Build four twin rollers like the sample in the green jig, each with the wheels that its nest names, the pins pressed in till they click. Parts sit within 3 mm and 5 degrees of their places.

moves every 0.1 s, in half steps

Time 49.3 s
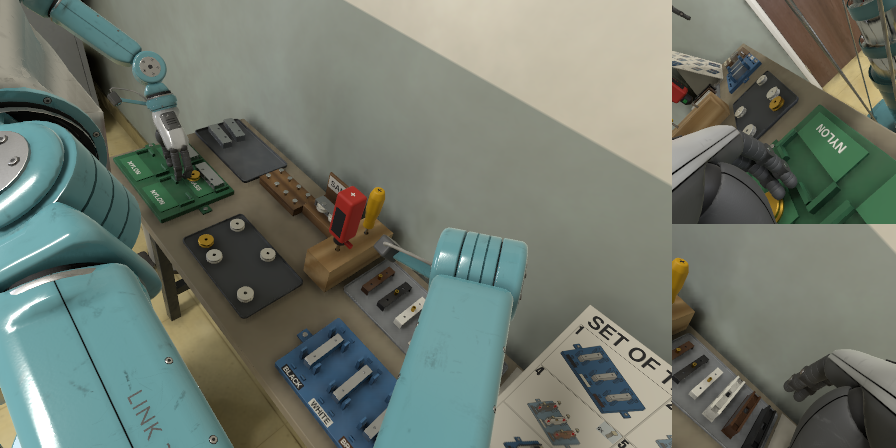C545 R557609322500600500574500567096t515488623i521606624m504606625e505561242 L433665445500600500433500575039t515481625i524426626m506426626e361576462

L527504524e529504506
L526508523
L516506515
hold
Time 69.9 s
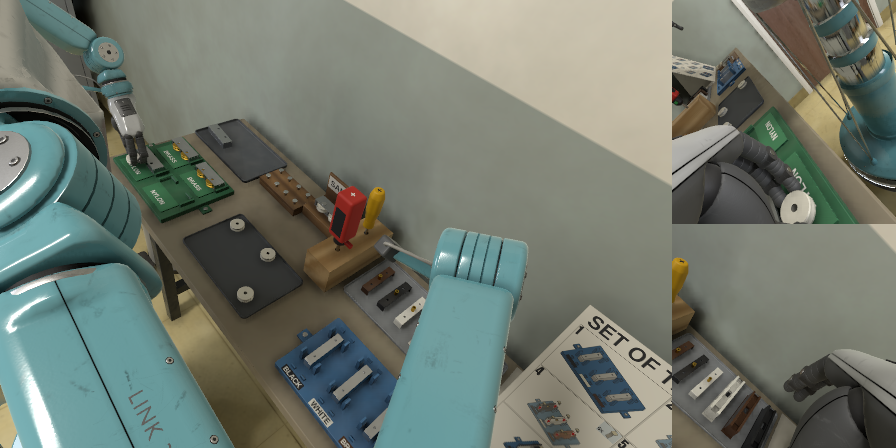C545 R557609322500600500575500567096t515488623i521606624m504606625e505561242 L406665452500600500433500574025t515475624i524434626m506435625e341572455

Lt502491498i498506498m500504498
hold
L500502500t501495499i499503499m500502499
L501506499t499500500i501500500m500500501
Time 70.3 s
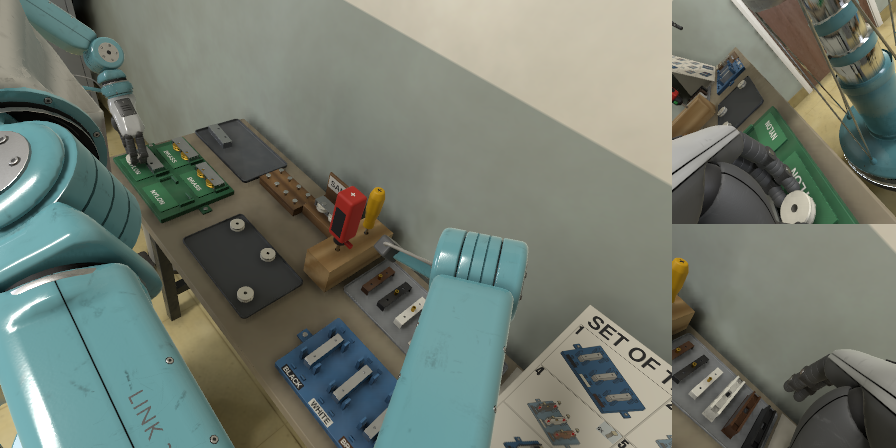C545 R557609322500600500574500567096t515488623i521606624m504606625e505561242 L406666452500600500433500574026t516475624i524434625m506435625e341572455

L501506499t499501500i501499500m500499500
Lt500501500i501498500m500498500
Lt500502500i500497500m500497500
Lt500502500i500497500m500497500
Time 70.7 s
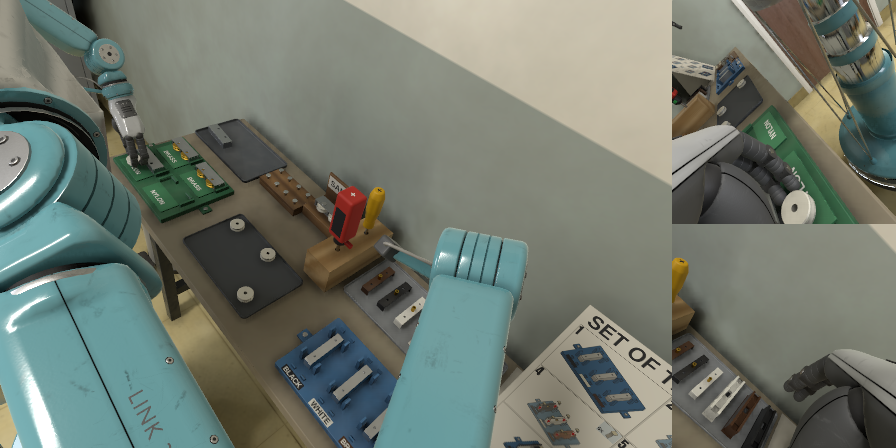C545 R557609322500600500574500567096t515488623i521606624m504606625e505561242 L406666452500600500433500574030t515477624i525431625m506432625e342572455

L491498492t500505500i500494500m500493500
L476496479t500503500i499495500
L462498478
L457500488
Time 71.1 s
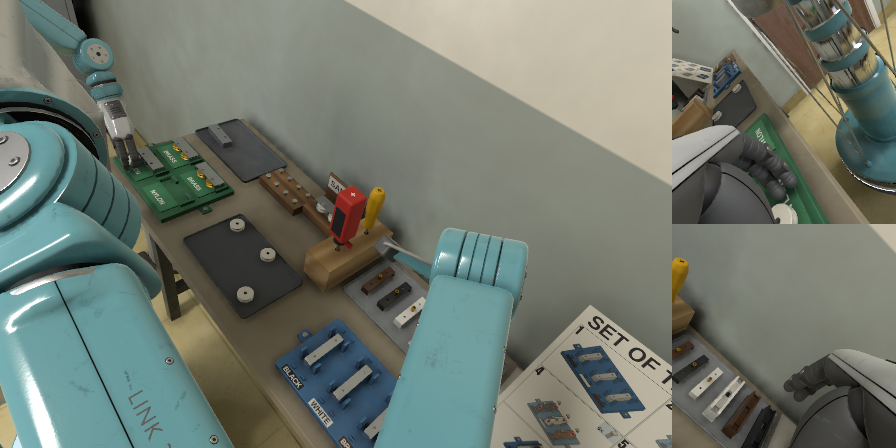C545 R557609322500600500574500567096t515488623i521606624m504606625e505561242 L400666449500600500433500574039t515480624i524426625m506426625e339569454

L460500503
L469500517
L487500522
L509500525
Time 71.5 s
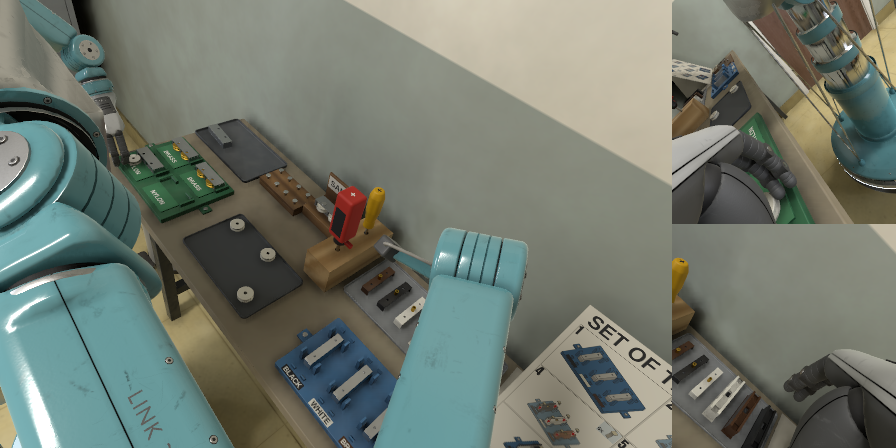C545 R557609322500600500574500567096t515488623i521606624m504606625e505561242 L396666452500600500433500574039t515480624i524426625m506426625e336567453

L524500524
L528500526
L523500520
hold
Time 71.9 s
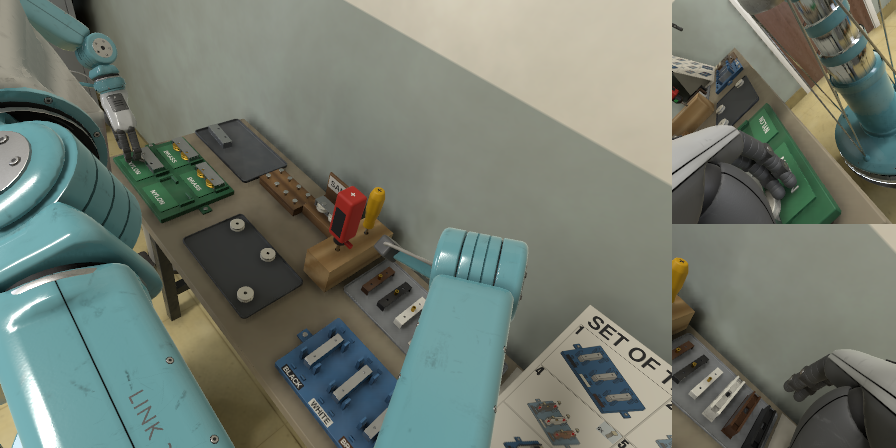C545 R557609322500600500575500567096t515488623i521606624m504606625e505561242 L401666456500600500433500575039t515480624i524426625m506426625e340570454

hold
hold
L496484496t500502500i500498500m500497500
L496470490
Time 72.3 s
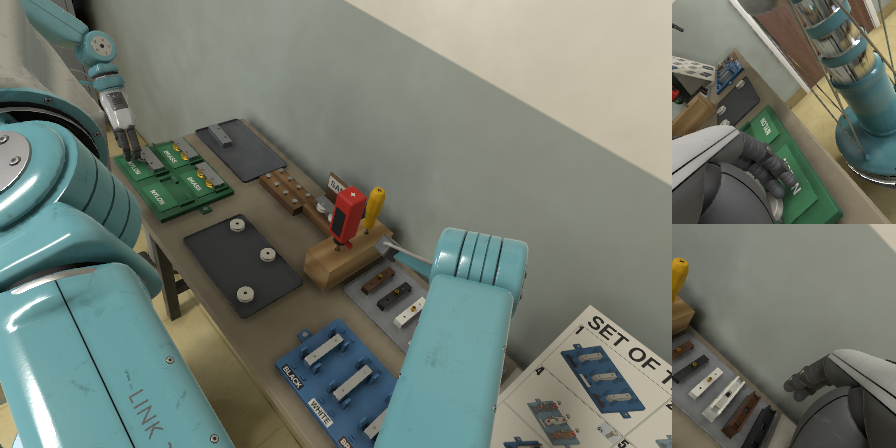C545 R557609322500600500574500567096t515488623i521606624m504606625e505561242 L400664456500600500433500574042t515481624i524425625m506425625e339570454

L520468477
L552474462
L584486444e533520516
L604496431
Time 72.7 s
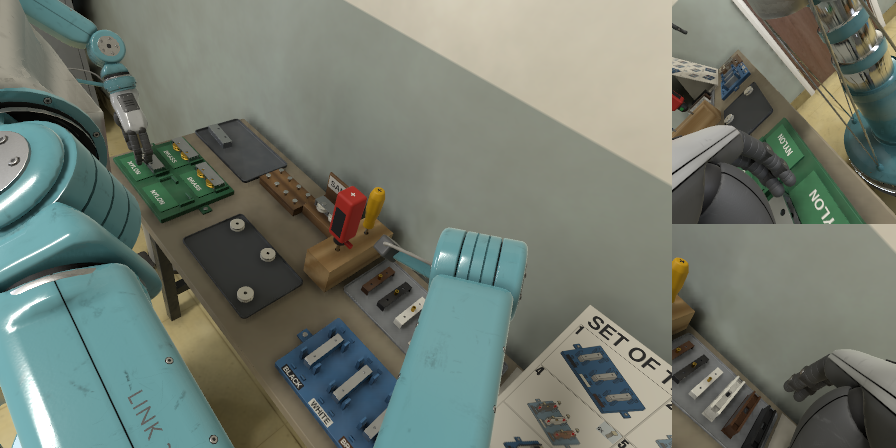C545 R557609322500600500575500567096t515488623i521606624m504606625e505561242 L413659446500600500433500575044t515482624i524424625m507423625e341570455

L616498423m500501500
L616498420
L616498423
L616500423e599548511
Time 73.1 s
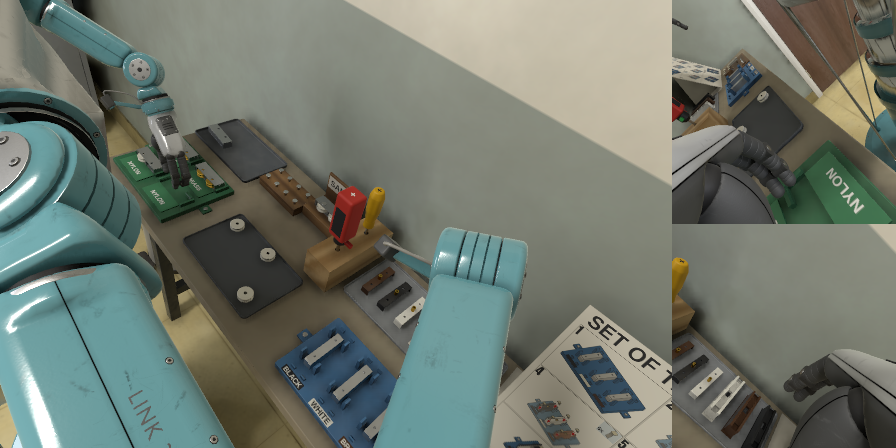C545 R557609322500600500575500567096t515488623i521606624m504606625e505561242 L438659430500600500433500575043t515482624i524424625m506424625e357580459

L615500421e607544506
L615500421
L613500423
L616498423
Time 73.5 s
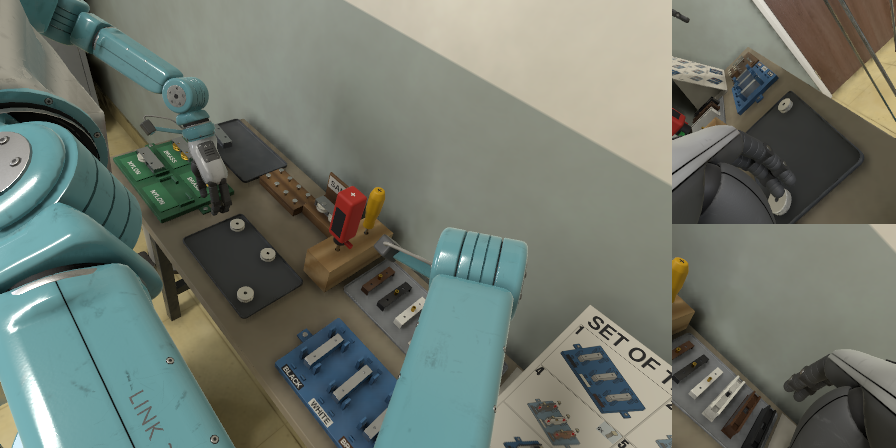C545 R557609322500600500575500567096t515488623i521606624m504606625e505561242 L462659414500600500433500575043t515482624i524424625m506424625e381590458

L616498423
L613500423
L606508427e611518447
L596516436
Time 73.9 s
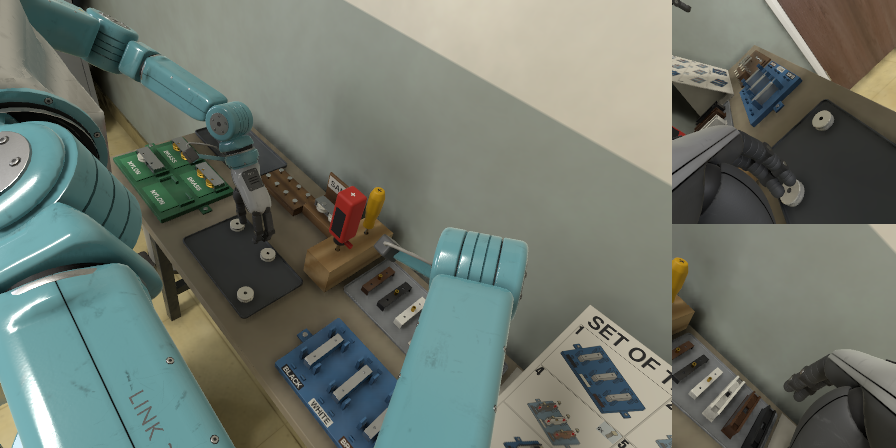C545 R557609322500600500575500567096t515488623i521606624m504606625e505561242 L486660398499600500433500575043t515482624i524424625m506424625e406596449

L569522454
L541522474
L518516490
hold
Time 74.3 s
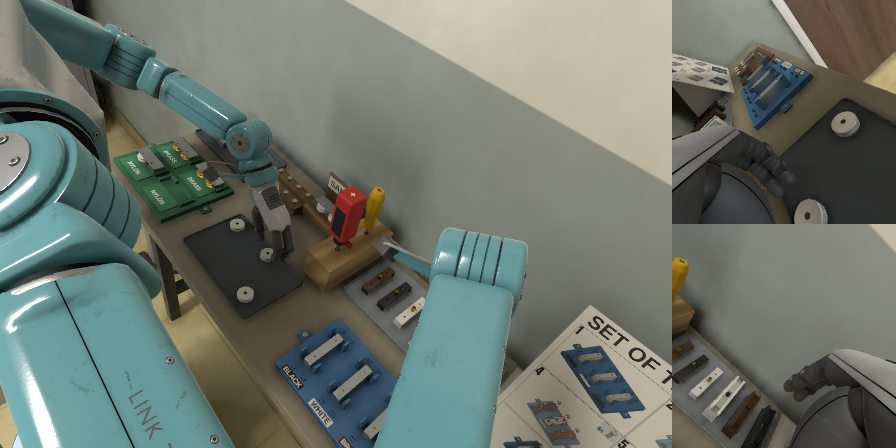C545 R557609322500600500574500567096t515488623i521606624m504606625e505561242 L494664392500600500433500574043t515482624i524424625m506424625e416598441

hold
hold
L499522501t500495500i500505500m500505500
L497540503
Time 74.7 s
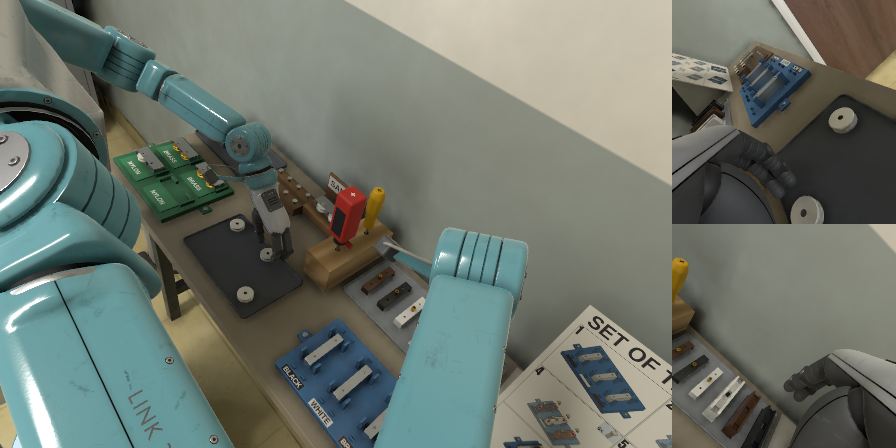C545 R557609322500600500574500567096t515488623i521606624m504606625e505561242 L493667392500600500433500574038t515480624i524426625m506427625e416599440

L499532501t500495500i500505500m500505500
Lt500496500i500505500m500505500
Lt500496500i500505500m500505500
Lt500496500i500505500m500505500
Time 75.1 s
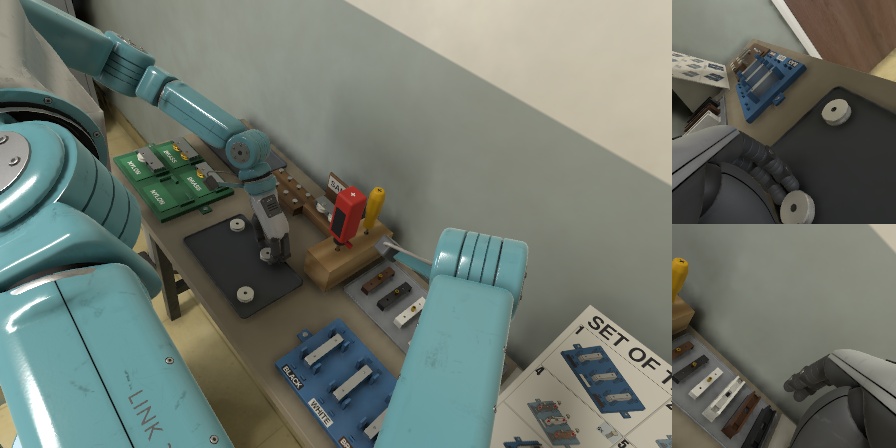C545 R557609322500600500575500567096t515488623i521606624m504606625e505561242 L493669393500600500433500574028t515476625i524432626m506433626e416601439

Lt500499500i500505500m500505500
Lt500498499i500501499m500501499
Lt501493498i500502499m500502498
L499492501t501488497i499503499m500503498
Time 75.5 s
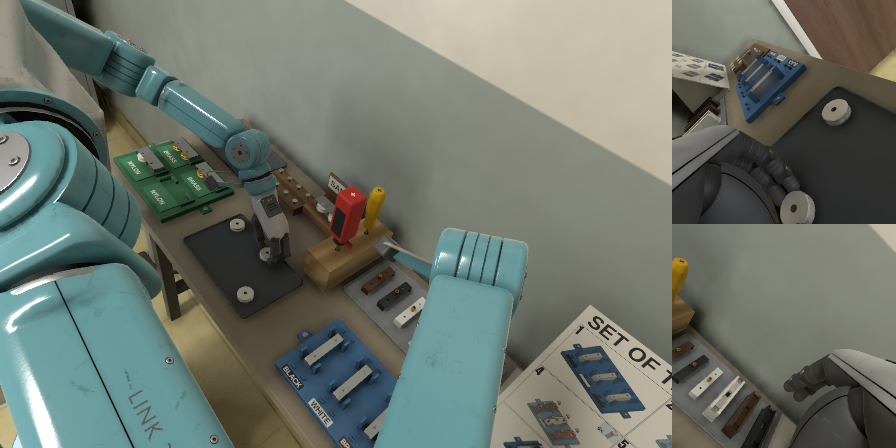C545 R557609322500600500575500567096t515488623i521606624m504606625e505561242 L493669393500600500433500574026t515475624i524433625m507434625e416601439

L500480500i499504499
L491466505i499505499m500504499
L474454516
L447456534
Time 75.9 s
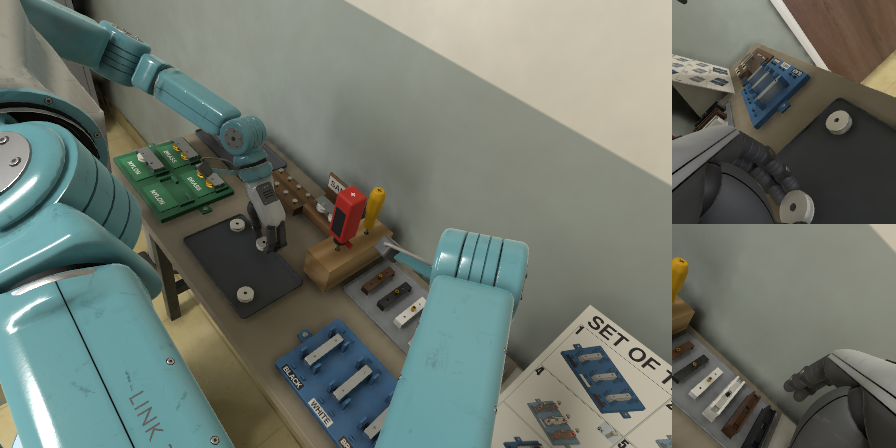C545 R557609322500600500574500567096t515488623i521606624m504606625e505561242 L490661395501600500433500574025t515474624i524433625m507434625e413598443

L416474553500500500500e417478561
L394490565e396476561
L387498569
L386500570
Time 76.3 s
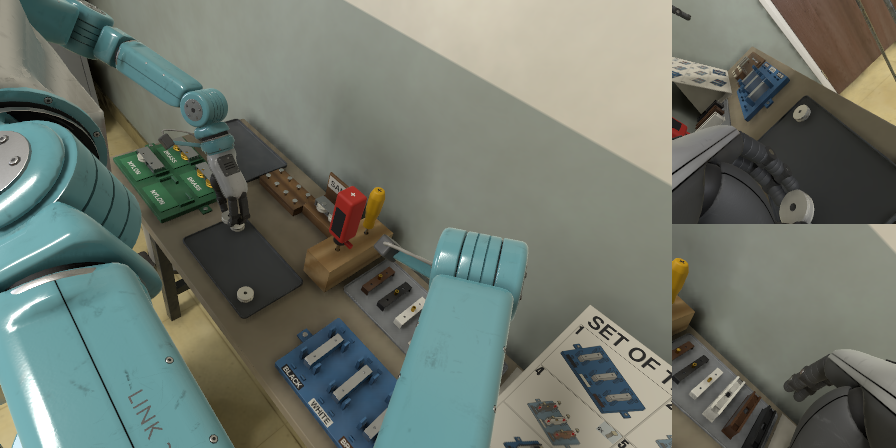C545 R557609322500600500574500567096t515488623i521606624m504606625e505561242 L468659409501600500433500574025t515474624i524433625m507435625e393593455

L386502570
L387502569
L387502569
L388502570
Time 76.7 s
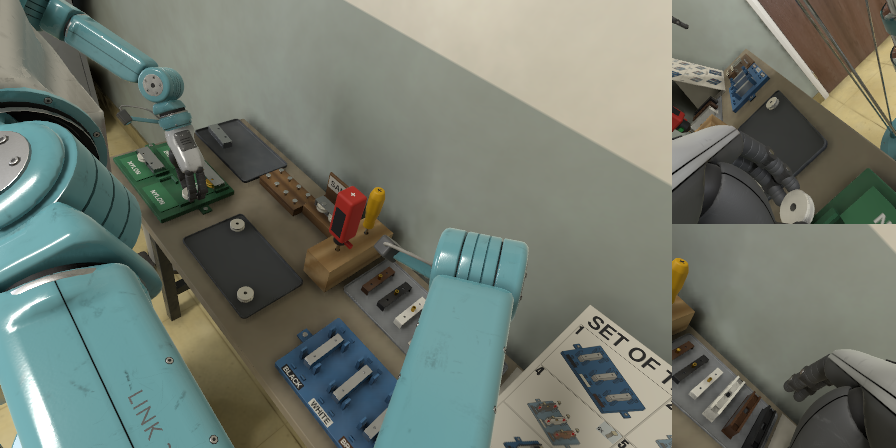C545 R557609322500600500574500567096t515488623i521606624m504606625e505561242 L444659423501600500433500574025t515474624i524433625m507434625e368586459

L388502570
L390500569
L391500568
L403508560
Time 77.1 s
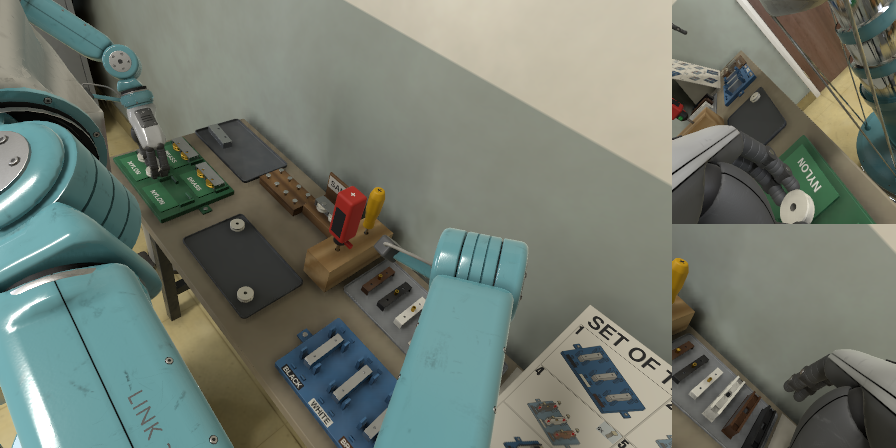C545 R557609322500600500574500567096t515488623i521606624m504606625e505561242 L420659438501600500433500574025t515474624i524433625m507434625e348575457

L425520548
L454528533
L483528517
L500520506
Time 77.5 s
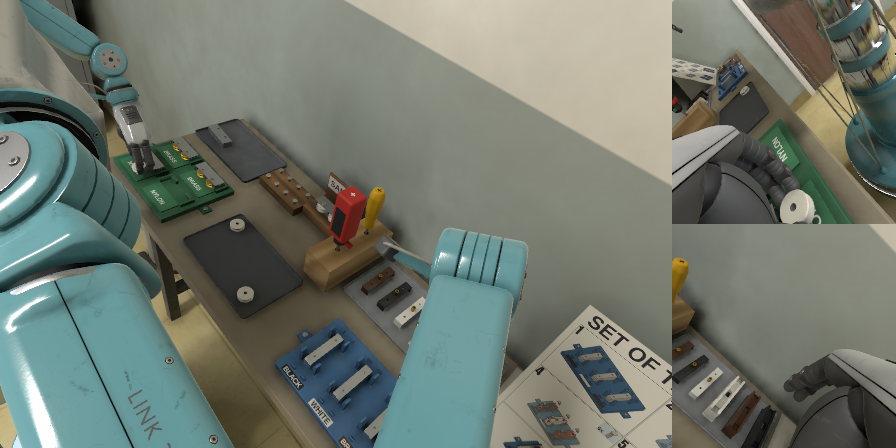C545 R557609322500600500575500567096t515488623i521606624m504606625e505561242 L412665444501600500433500574025t515474624i524433625m507434625e343573455

L501510501
hold
hold
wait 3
L503498500
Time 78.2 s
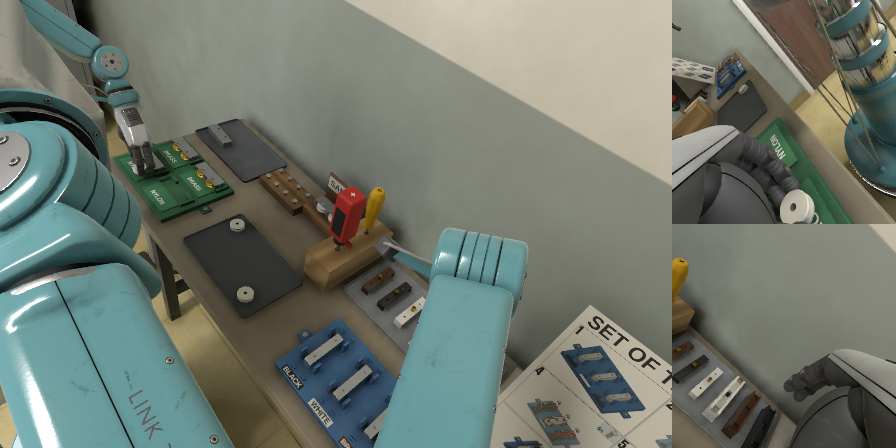C545 R557609322500600500574500567096t515488623i521606624m504606625e505561242 L412665444500600500433500574025t515474624i524433625m507434625e343574455

hold
Lt502491499i499506499
hold
hold
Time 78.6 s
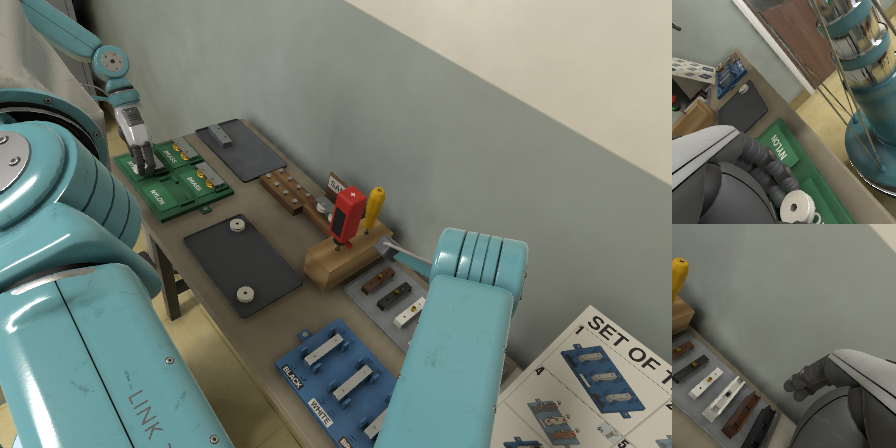C545 R557609322500600500574500567096t515488623i521606624m504606625e505561242 L413665444500600500433500574025t515474624i524433626m507434625e343574455

hold
L500506500t501495499i500503499m500502499
L501510501500498500500t500500499i500501500m500501500
Lt500501500i500499500m500499500
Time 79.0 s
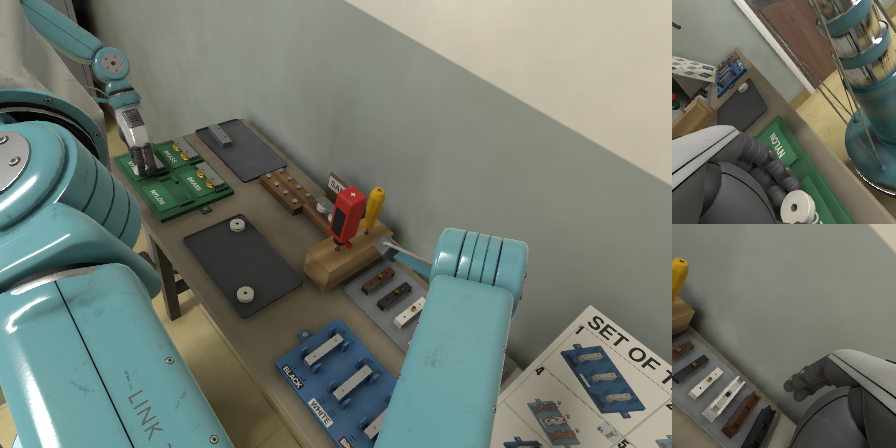C545 R557609322500600500574500567096t515488623i521606624m504606625e505561242 L413666444500600500433500574027t515475624i524433626m507434625e344574455

Lt500501500i500498500m500498500
Lt500502500i500497500m500497500
L499498499t500502500i500497500m500497500
L485496486t500505500i500494500m500494500
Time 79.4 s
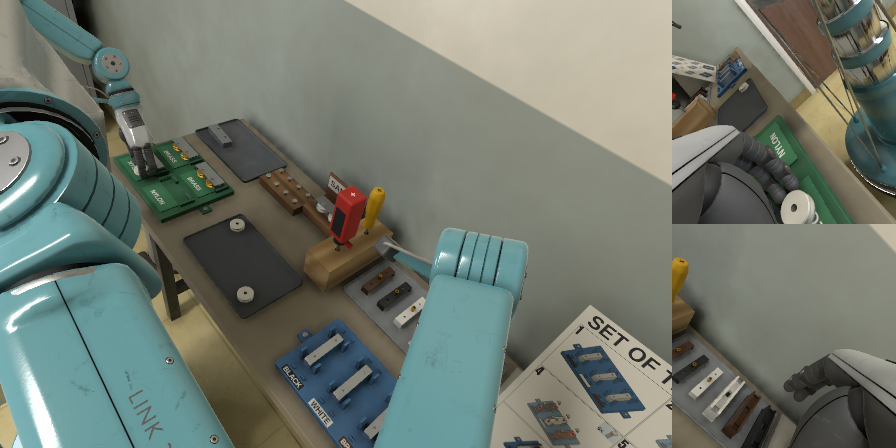C545 R557609322500600500575500567096t515488623i521606624m504606625e505561242 L413666444500600500433500574032t515478624i524430626m507431625e344574455

L469498474t500503500
L457500479i500497500
L455500495t500501500
L464500511
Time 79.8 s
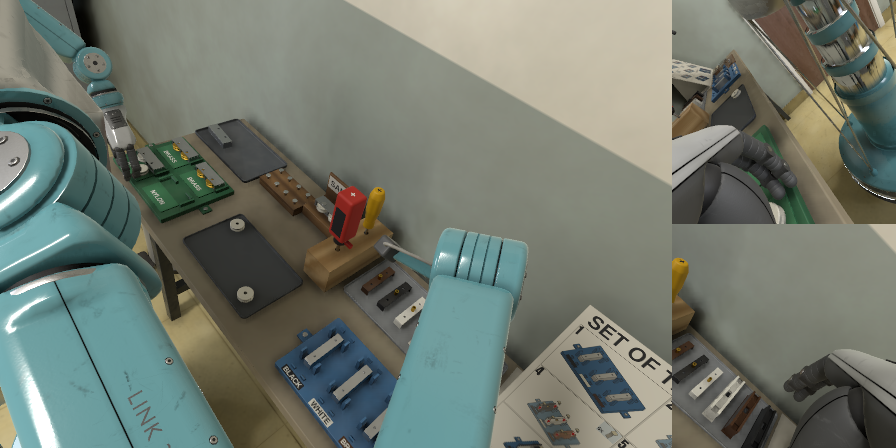C545 R557609322500600500574500567096t515488623i521606624m504606625e505561242 L404666441500600500433500574039t515480624i524426626m507426625e339570454

L478500520
L500500524
L517500525
L527500524
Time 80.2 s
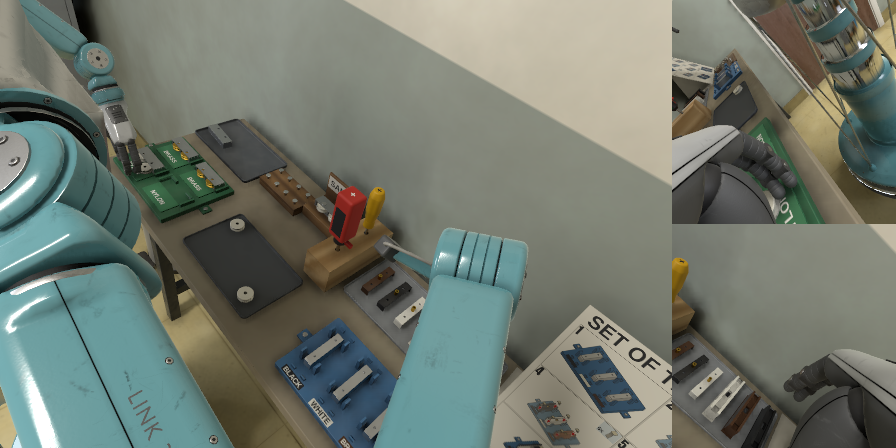C545 R557609322500600500575500567096t515488623i521606624m504606625e505561242 L405666446500600500433500574040t515480624i524426626m507426625e339570454

L526500523e519510510
L516500515e515504508
hold
hold
L500500500
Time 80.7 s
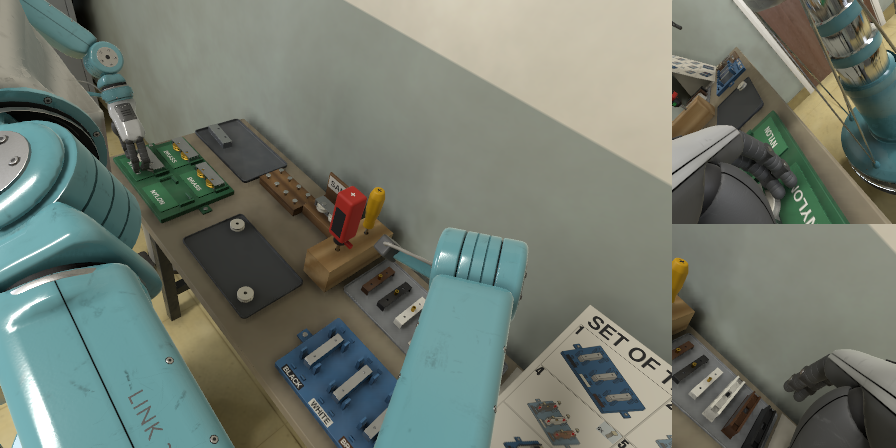C545 R557609322500600500574500567096t515488623i521606624m504606625e505561242 L408666448500600500433500574040t515480624i524426626m507426625e342572455

hold
L499492499t500502500i500499500m500498500
L493478495
L501470504500490500500t500501500
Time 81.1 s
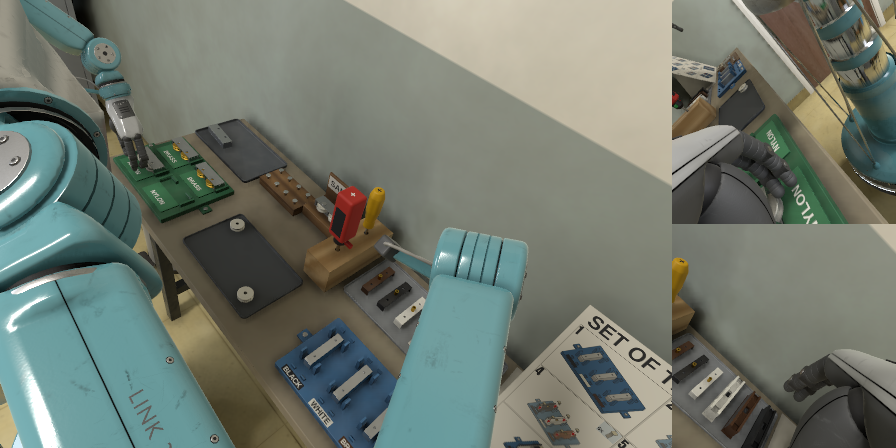C545 R557609322500600500574500567096t515488623i521606624m504606625e505561242 L407663448500600500432500573042t515482624i524425626m507425625e340570455

L523470523500474500500
L548478551500454500500
L572488575500434500500
L584496588500424500500
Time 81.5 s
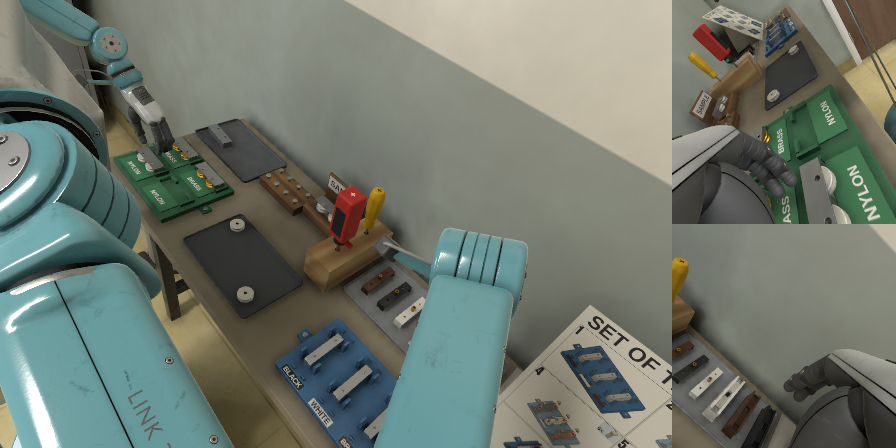C545 R557609322500600500575500567096t515488623i521606624m504606625e505561242 L418659460500600500410500543042t515482624i524425626m507424625e341569455

L588500593499420499500
L586500590501422499500e551516521
L580500584501428499500e553514520
L576498579501432499500e550530511
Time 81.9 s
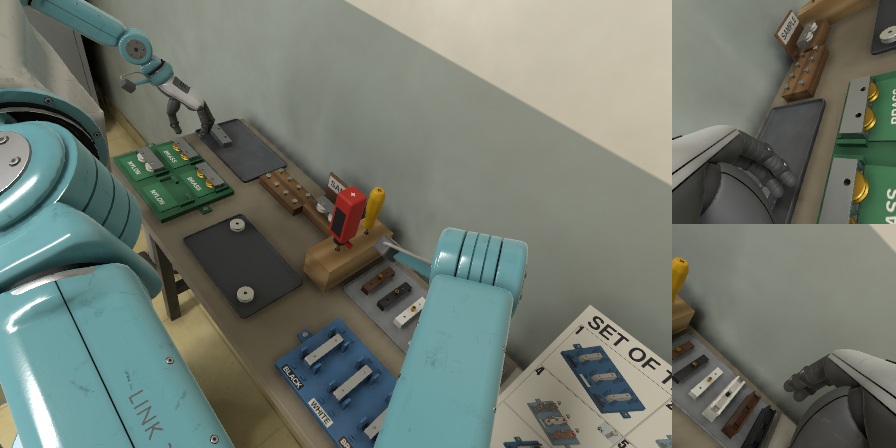C545 R557609322500600500575500567096t515488623i521606624m504606625e505561242 L436659478500600499401500490042t515482624i524425626m507424625e351574459

L569506575500428500500e549552501
L563514570503426500500
L547518552503436500500
L531514534503450500500
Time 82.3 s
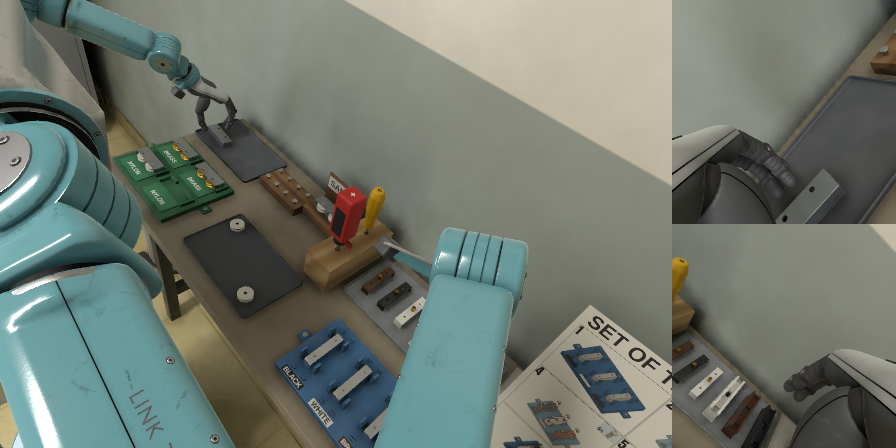C545 R557609322500600500575500567096t515488623i521606624m504606625e505561242 L448661491500600499416499445042t515482624i524425626m507424625e362584459

L512510516503472500500
hold
L500502500
hold
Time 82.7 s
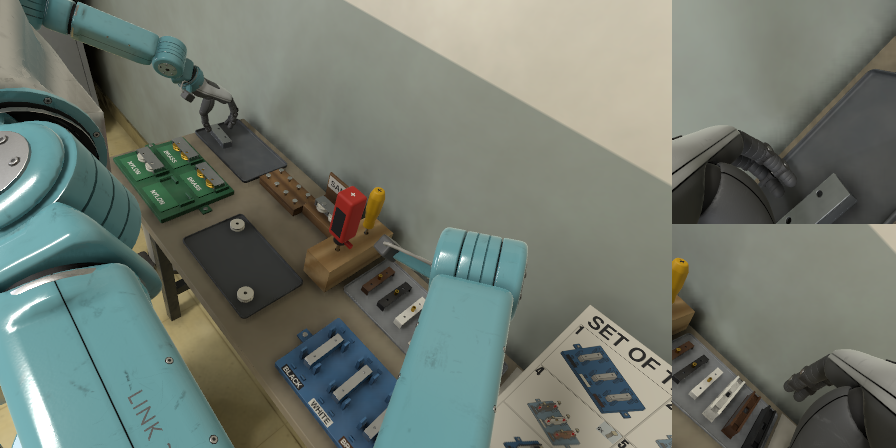C545 R557609322500600500574500567096t515488623i521606624m504606625e505561242 L449662492500600500421500438042t515482624i524425626m507424625e364586459

L501502499500500500500
L500514500500502500500t500495500i500506500m500505500
L500538500500504500500
L500544500500504500500t500495500i500506500m500505500
